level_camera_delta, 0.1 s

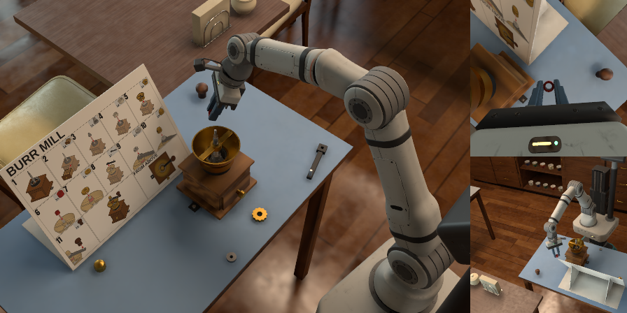R -46 1129 994, -36 93 -5, -15 0 99, 21. Camera 1245, 1 80 60, 100 -1 0

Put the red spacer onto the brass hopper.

R523452479499513499489
